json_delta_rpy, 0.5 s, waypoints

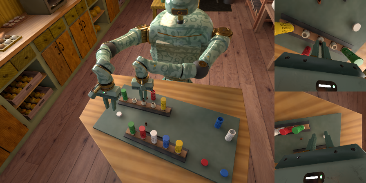R 683 -242 177, 17 -1 -98, -7 -100 0, 28. L 523 -131 85, 17 2 -99, 11 -99 0, 10. Base. Camera 1092 89 808, -62 -27 -74, -29 95 -11

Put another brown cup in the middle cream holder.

{"right": {"position": {"x": 0.4, "y": 0.0, "z": 0.7}, "rotation": {"roll": 0.2, "pitch": 0.1, "yaw": 0.0}}, "left": {"position": {"x": 0.0, "y": 0.0, "z": -20.0}, "grip": 0.07}, "base": {"forward": 0.0, "left": -0.1, "turn_left": 0.0}}
